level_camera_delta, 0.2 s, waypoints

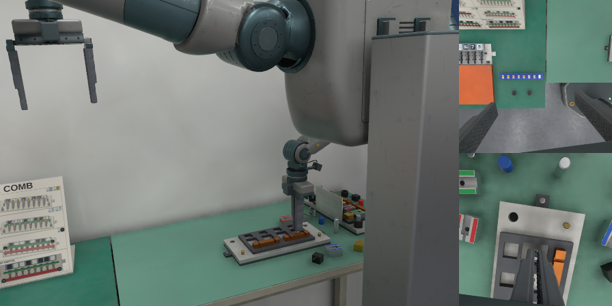R 200 560 1159, 0 100 0, 35 0 -94, 6. L -373 73 822, 0 100 0, 88 0 48, 128. Base. Camera 608, -1 25 97, 100 5 0

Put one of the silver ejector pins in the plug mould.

R500507499500500500494 L500500500 B500500500
